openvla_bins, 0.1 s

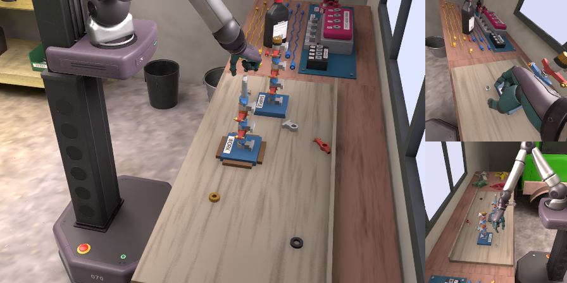R 90 -230 1533, -16 62 76, 83 -33 44, 20, tips 15 23 124, 15 71 126, 7 44 74, -10 41 66, -21 40 59. Base. Camera 864, 0 -81 -59

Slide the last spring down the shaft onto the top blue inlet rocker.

131 130 135 128 139 137 52 128 128 128 128 128 128 128 128 128 128 128 128 128 128 128 128 128 128
